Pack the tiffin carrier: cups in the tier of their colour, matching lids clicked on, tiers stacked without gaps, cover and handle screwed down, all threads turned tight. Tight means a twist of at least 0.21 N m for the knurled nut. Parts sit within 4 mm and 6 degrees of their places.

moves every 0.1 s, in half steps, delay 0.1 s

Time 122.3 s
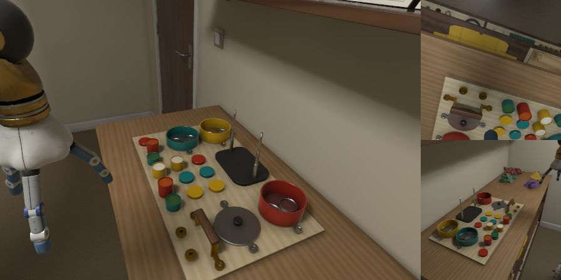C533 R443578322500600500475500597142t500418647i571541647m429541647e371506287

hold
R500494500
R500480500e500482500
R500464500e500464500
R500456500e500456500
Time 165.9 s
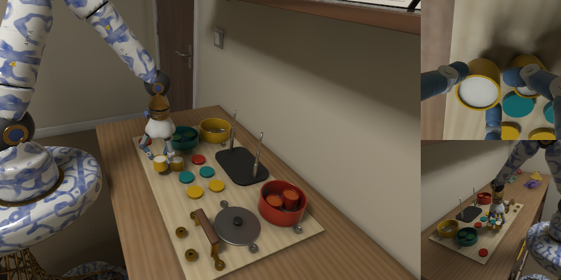C533 R468626421500600501599500512041t500468646i519511643m475519646e416504405

R534456572498522501500m506489497
R542476584500524500500
R545490589500524500500
R547498589500524500500
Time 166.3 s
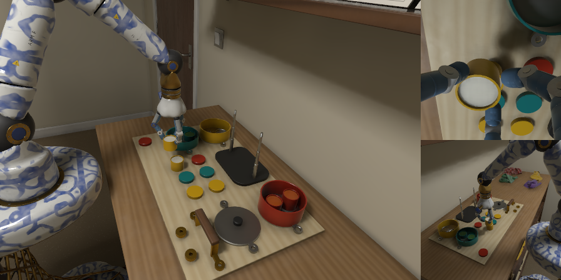C533 R476617437500600500600500496040t500468646i517510643m474518646e414506410

R550502586502524499500
R554502583502522499500m506488497
R557500580501520498500
R562502576501520498500
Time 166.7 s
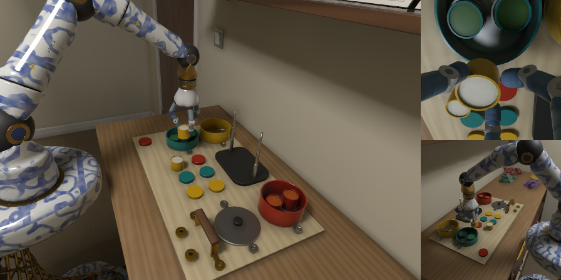C533 R487617456499600499598501479040t500467646i517510643m474517646e421516423

R566502573502518499500
R570502572502516499500
R571504570501514498500
R562508560503512497500
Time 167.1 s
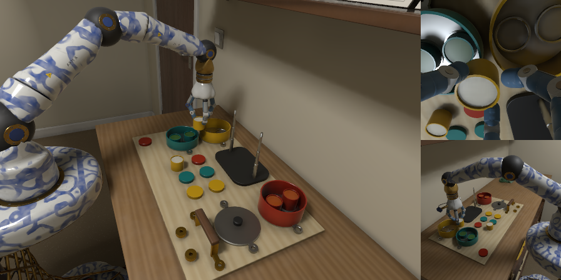C533 R501617472499600499594500466040t500467646i517510643m473517646e432533431

R545512544504508499500
R528510526502504499500
R511506509502502499500
R502502501
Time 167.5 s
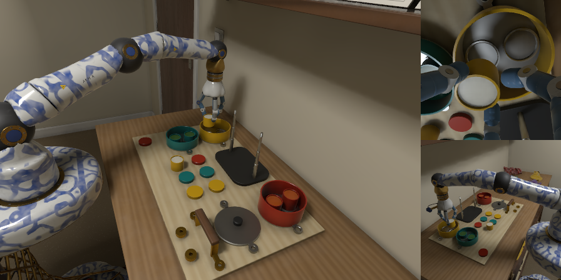C533 R509619480500600499592500461040t500467646i517510643m473517646e443551433

hold
hold
hold
R500516500m506488497
R498536499
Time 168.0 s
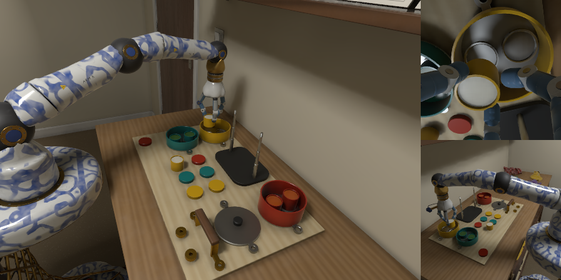C533 R509619481500600500592500461040t500467646i517510643m473517646e444551433

R498550499
R500554500
R500544500
R500526500
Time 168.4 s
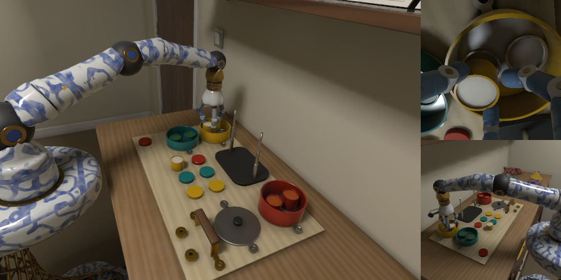C533 R509629481500600500592500461041t500467646i517510643m472516647e443554434

R499512498
hold
hold
R500500500
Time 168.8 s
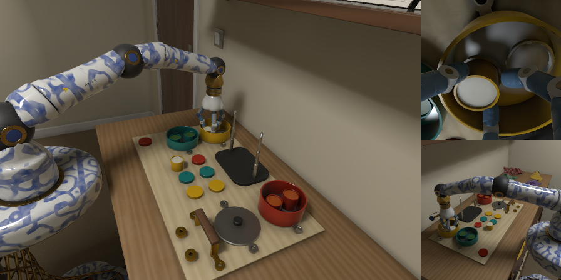C533 R509633480500600500592500461041t500467646i517510643m472516647e444555435

Rt500506499m506493498
Rt500502499m502497499
Rt500499500m499500500
Rt500499500i501501500m499500500
Rt500498500i502501500m498501500
Rt500498500i503502500m498501500
Rt500497500i504502500m497501500
hold
Rm499500500
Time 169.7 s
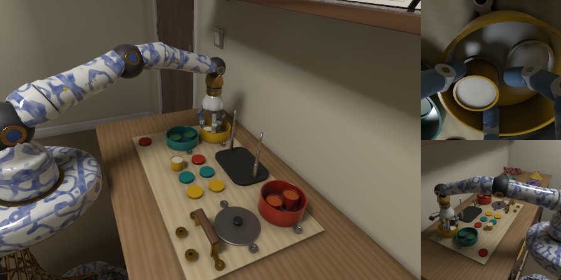C533 R509633480500600500592500461048t500464646i520512643m469518647e444555435

Rt500498500
R498496501
R498480499t500497500
R495460491504498499500
R485448469509490495500t500499500i503502501e459410493
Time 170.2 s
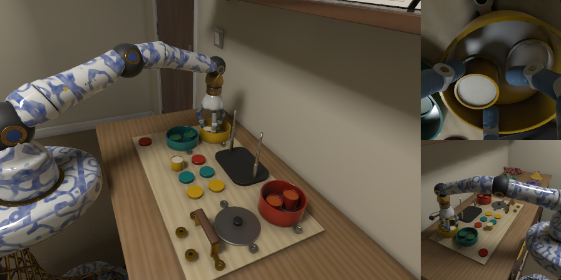C533 R509631480500600500592500461051t500462646i522513643m468518647e443554434

R470448444514484492500t500502500i507504502
R460466430520480490500i508505503
R456488421522478490500i507504502
R454498417520478488500
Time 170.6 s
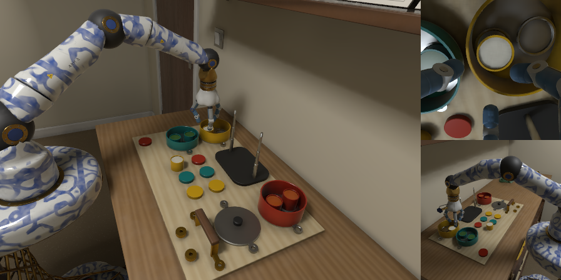C533 R503622470505599512596499471054t500463646i527516645m468518647e433530429

R453500420519478486500
R455500419519478486500
R457500418517478487500
R454502417519478485500
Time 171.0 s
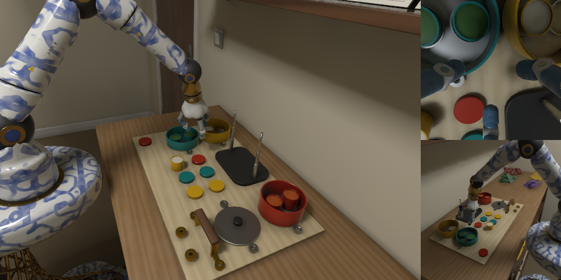C533 R494621453512595529599492487057t500463646i531518646m468518647e428512411

R455502419518478483500
R457504420518478483500e497474412
R459510426519480485500
R468518444513484488500
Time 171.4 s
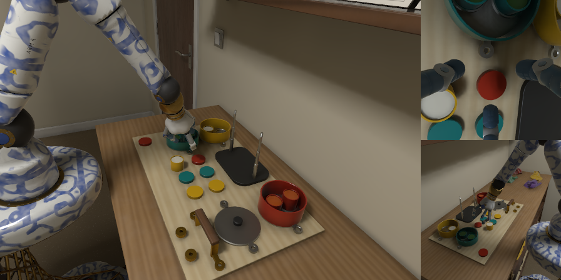C533 R485622436519588545598479500057t500463646i531518646m468518647e427503390

R482524464508490492500
R491518484503494495500
hold
hold
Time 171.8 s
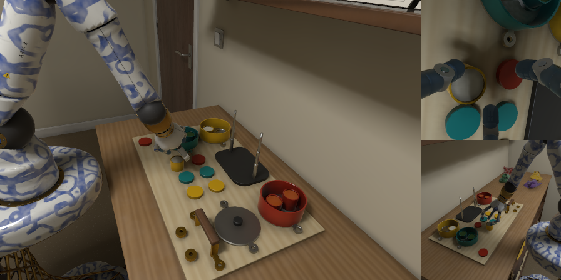C533 R480626427521583552596472506057t500463646i531518646m468518647e429503382

hold
R501514502501500502500t500497500i504502500m497502499
R501528502t500495500i505503500m496503499
R500530500m496503500
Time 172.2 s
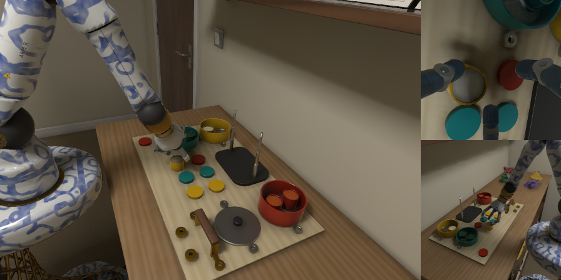C533 R480627427521583552596472507058t500463646i532518646m468518647e430504382

R499526498
R498516501
R500506500
hold
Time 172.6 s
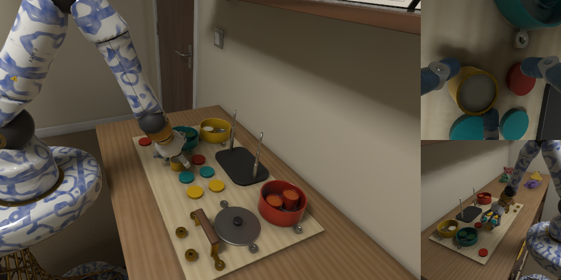C533 R480632427520583552596472507067t500458646i536521646m464521647e435507383

hold
Rt500502501i498499501m502498500
Rt500508501i493496501m507495500
Rt500512500i490494500m510494500
Rt500506500i496497500m505497500
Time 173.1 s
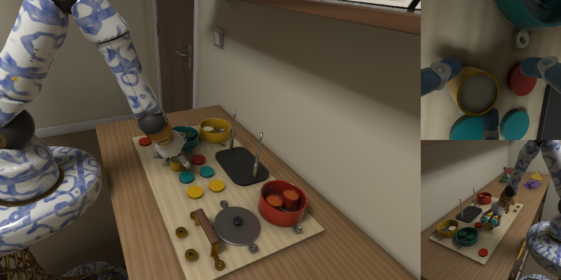C533 R480633427520583552596472507063t500461647i534520647m466520647e435507383

Rt500505498i494496498m506497498
Rt500507498i492495497m510494497
R501494502t500508497i490495496m511493496
R503474503500502500500t500509498i492496498m510492497
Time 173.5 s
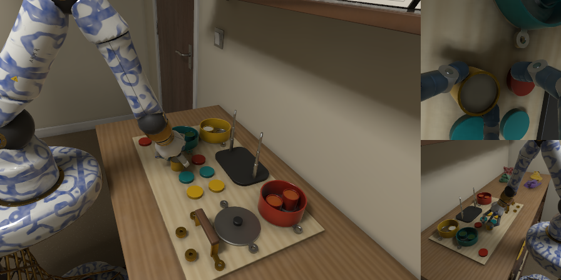C533 R480633427520583552596472507047t500467646i526514645m472518646e435507383

R507450511498504501500t500509498i495497499m509491497
R524436533496512501500m508490497
R543436557497522503500m507489497
R554452574497530503500
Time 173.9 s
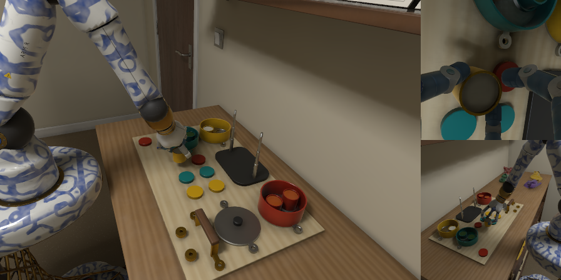C533 R483623431522584550596473503040t500469646i518510643m474518646e428503384

R558468582496534501500
R558480584496534501500
R559488586498534501500
R560496583499536498500
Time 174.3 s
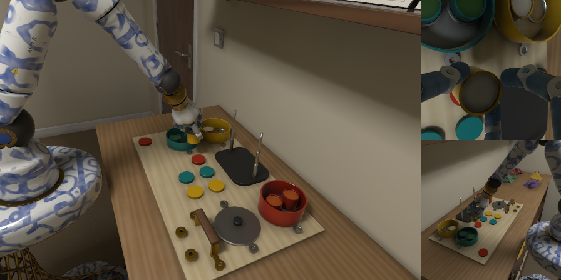C533 R495616448531586541595475481040t500468647i517510643m474518646e425504396

R560500583499536498500m507488496
R558500584501534496500
R558502584500534494500
R560504581502534493500
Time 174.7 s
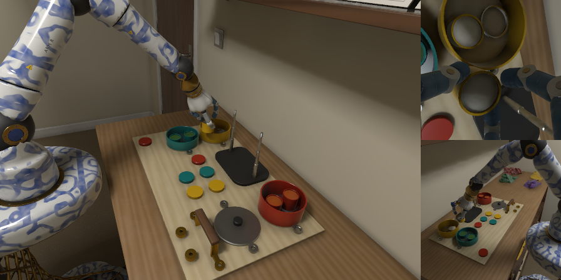C533 R508615466541586532587474458040t500468647i517510643m473517646e423514419

R558506582502534493500
R545510564503528495500
R532512547503520495500
R517508522503510495500
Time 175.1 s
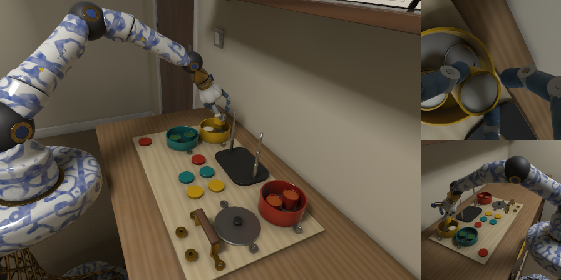C533 R520616482549584522574473439040t500468647i517510643m473517646e420532438

R505504505
hold
hold
R500500500
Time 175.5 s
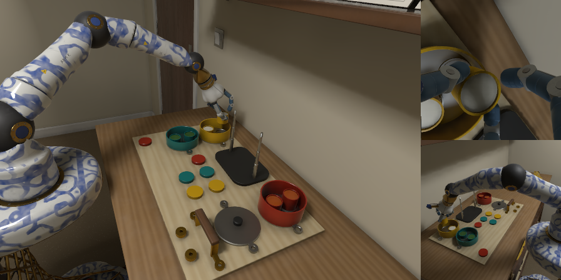C533 R522617485552583521571472435040t500468647i517510643m473517646e420537441

hold
R500510500
R498528501
R498544501
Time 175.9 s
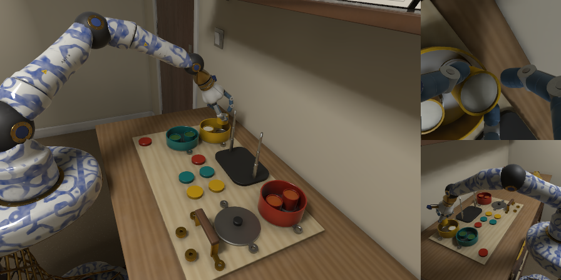C533 R522619486552583521571472435040t500468647i517510643m473517646e420537441

R498556499m507488496
R498554499
R498538501
R498520501
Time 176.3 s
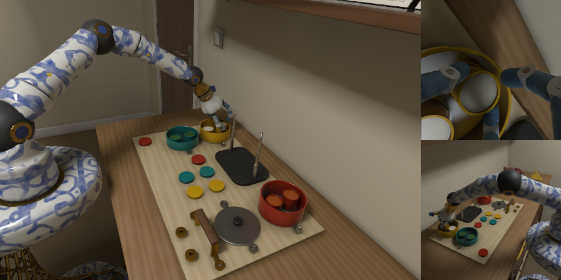C533 R522630486552583520571472435040t500468647i517510643m472516646e422542443

hold
hold
hold
Rt500507498m507492498
Rt500502499m502497499
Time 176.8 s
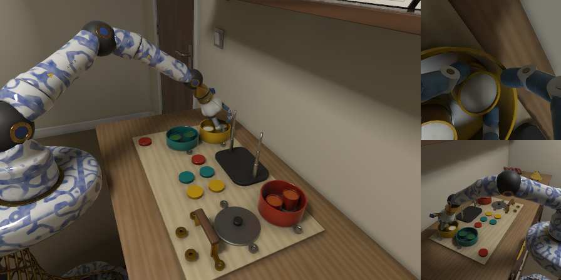C533 R522631486552583521571472435040t500468647i517510643m472516646e423543443

Rt500499500m499500500
Rt500498500i501501500m499500500
Rt500498500i502501500m498500500
Rt500498500i503502500m498500500
Rt500494500i508505501m495502500
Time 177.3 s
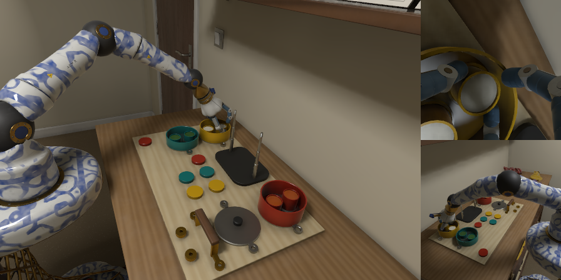C533 R522631486552583521571472435044t500466647i518510643m470518647e423543443

R500500500t500492500i515509503m492504500
Rt500494500i514508503m494504500
Ri511506502m497502500
hold
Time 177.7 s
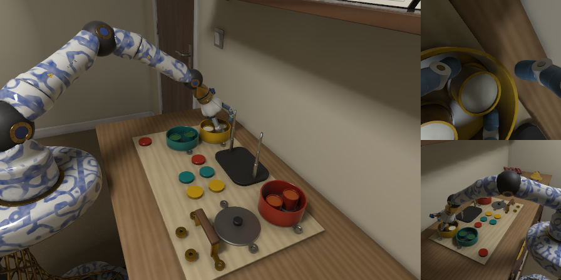C533 R522632486552583521571472435064t500458647i532518646m463521647e423543443

Ri503502500
R499496498
R498476494501502502500
R494456485501504504500
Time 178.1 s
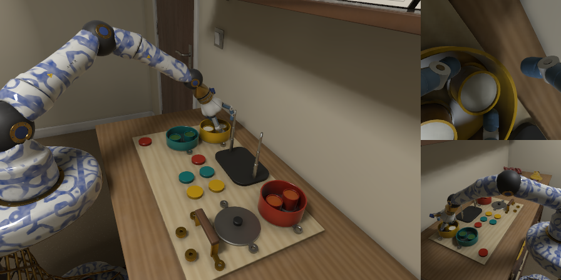C533 R522631485552583521571472435068t500458647i536520646m463521647e423542443

R482448457501512512500
R473450431500520521500e482452480
R468464415499524527500e486458479
R467480410499526527500
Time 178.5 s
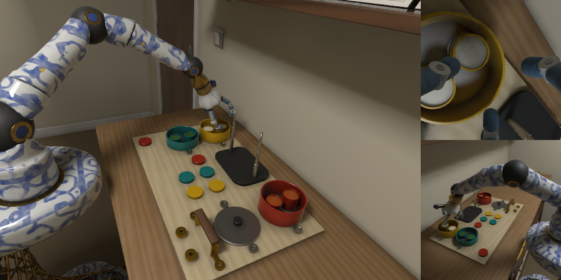C533 R517620474545588516566480428068t500458647i536521646m463521647e420533439

R467492410497526528500
R464498408495528526500
R464508408495528526500
R465518410494528524500
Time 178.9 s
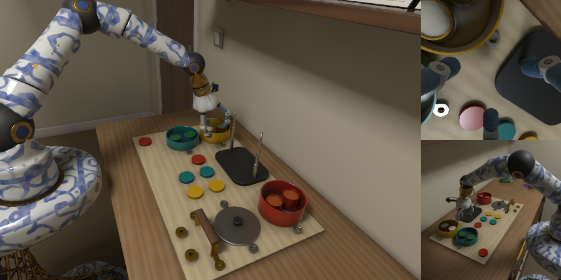C533 R509619455530595508553490416068t500458647i536521646m463521647e419526434

R468538413492526523500
R471556425493524521500
R482560451495516514500
R492550477496508507500
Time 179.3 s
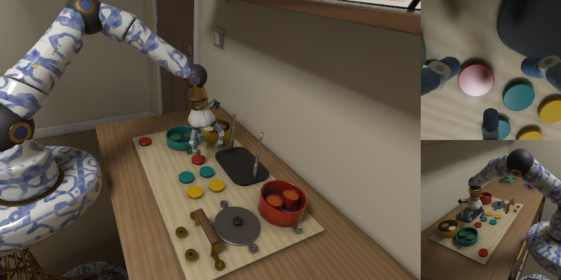C533 R502629437515599500538494408068t500458647i536521646m463521647e422526432

R496528493
hold
hold
R500500500
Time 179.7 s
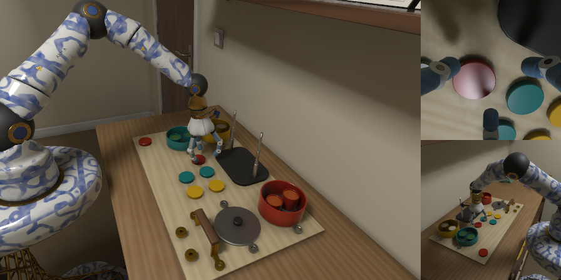C533 R502634436513599498536494407068t500458647i536521646m463521647e424529433

hold
hold
R500514500
R502528499502498499500
R502530499
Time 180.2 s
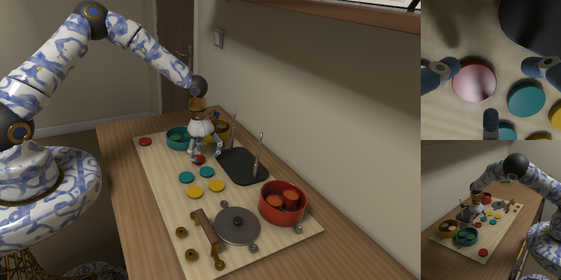C533 R502636436514599498537494407068t500458647i536521646m463521647e425529434

R500520500
R498510501
hold
Rm500499500
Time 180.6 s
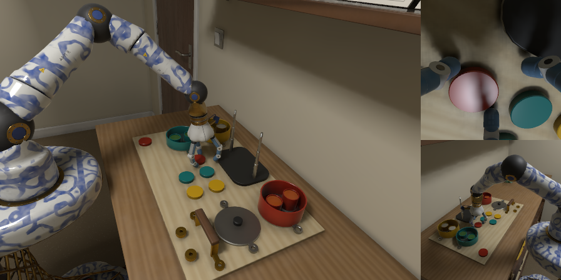C533 R502639436513599499537494407068t500458647i536521646m464521646e427531434

hold
Rt500503500i498499500m502498500
Rt500509500i493496500m507495500
R501502502t500512500i490494500m510494500
Rt500511500i490494500
Rt500500499i496498500m499500500
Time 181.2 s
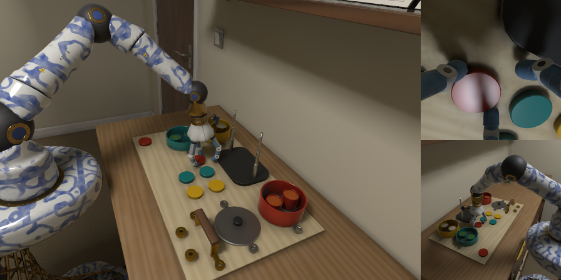C533 R502639436513599499537494407055t500466647i529517646m466520647e427531434

Rt500502499m501498499
Rt500506498i497499499m505495498
Ri497498499m506495499
R500498500
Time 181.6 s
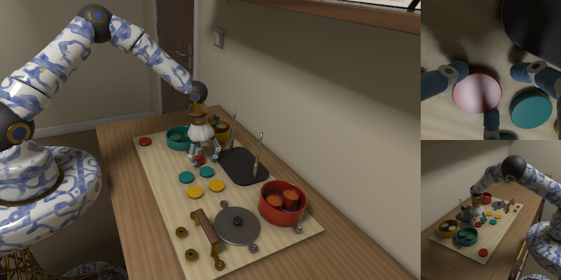C533 R502640436513599499537494407052t500467647i525515646m466521646e427531434

R502478499e490494501
R503452497
R505426488499498498500
R513412473499496498500
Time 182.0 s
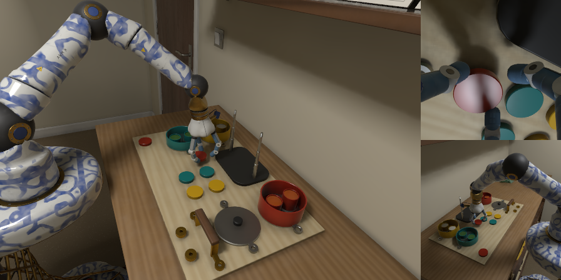C533 R502632435514599499538494407050t500468647i523513645m467521647e425529433

R526424451499494498500
R539446431501492496500
R553472421501490496500
R563492419501488496500
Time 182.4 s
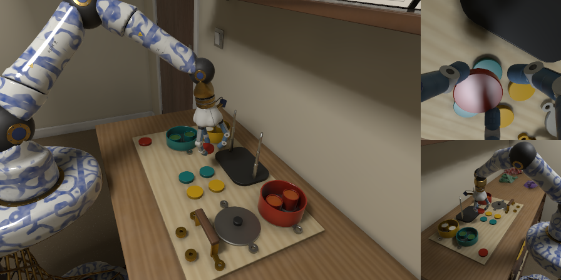C533 R509618423517599501542493410050t500468647i523513645m467521647e425521426

R575502426498488494500
R583500434500490494500e562526470
R586500441500490494500
R588502443500490494500
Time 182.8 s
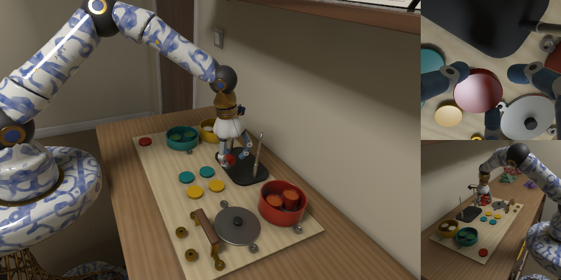C533 R526618408520598502550492414050t500468647i523513645m467521647e438524418

R591502446500490494500
R592500450500490492500
R593502452500490492500
R593504454500490494500
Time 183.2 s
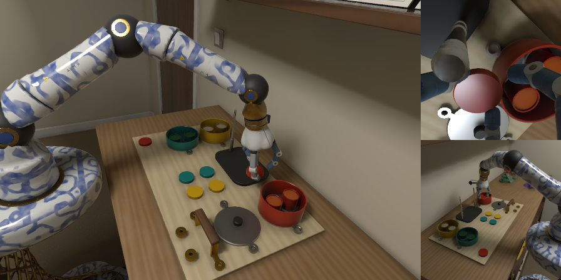C533 R546618396524597503556489418050t500468647i523513645m467521647e453533409

R597506453502490493500
R592510456502490491500
R570518466
R546522479500496494500
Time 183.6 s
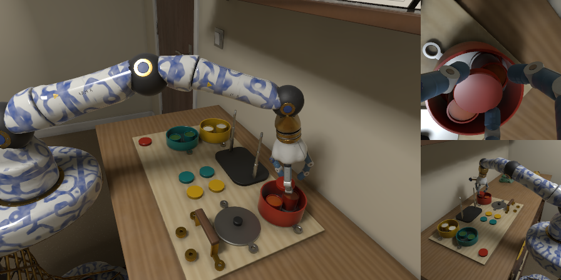C533 R566619386527596505561487422050t500468647i523513645m467521647e467550393

R525514491
hold
hold
hold
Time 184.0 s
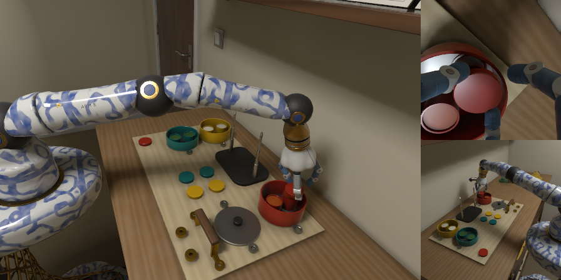C533 R570622385529596505562486423050t500468647i523513645m467521647e471560386

R496514501
R493526504
R495526504
R498520501
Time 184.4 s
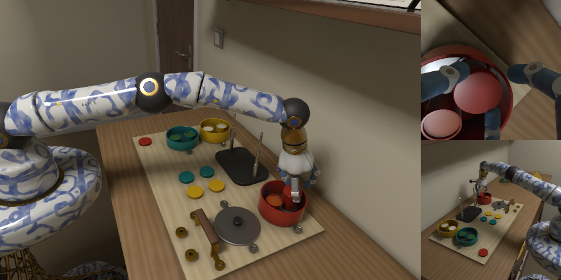C533 R570625385529596505562486423050t500468647i523513645m467521647e471559388

R500512500
hold
hold
hold
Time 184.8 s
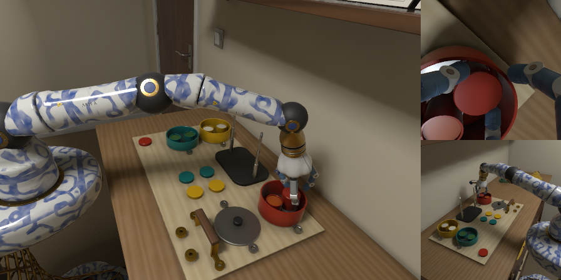C533 R570627385529596505562485423050t500468647i523513645m467522647e471559388

Rt500502500m502496500
Rt500499500m500500501
Ri501501500m499500500
Rt500498500i502501500m498501500
Rt500498500i503502500
Rt500497500i503502500m497501500
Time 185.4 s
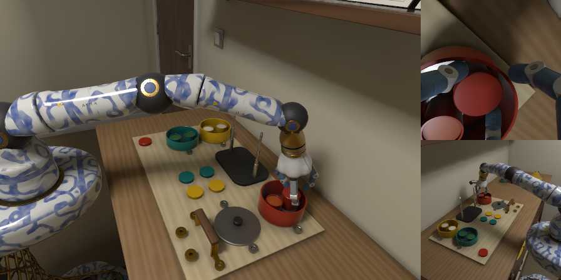C533 R570628385529596505562485423053t500466647i525514645m466523647e471559388

Rt500494500i508505501m495501500
Ri508505501m497500500
Rm499498500
Rm502497500
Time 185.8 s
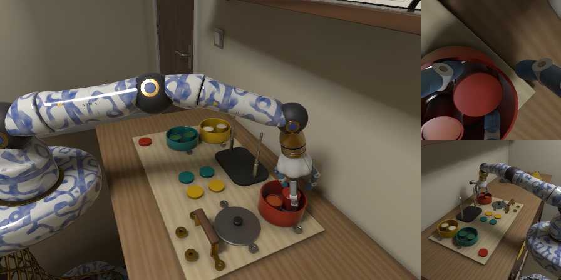C533 R570628385529596505562485423065t500461647i532519646m462524647e471559388

R499488498i502501500m503497500
R501468496
R502460491500498500500
R503466489497498497500
